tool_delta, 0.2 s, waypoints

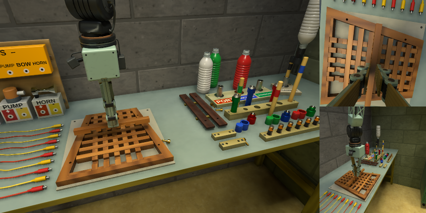R -161 341 516, -1 100 5, -27 -5 96, 15. Base. Camera 429, -1 50 87, 100 2 0

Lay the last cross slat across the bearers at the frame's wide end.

R501446497504501500485 B500500500
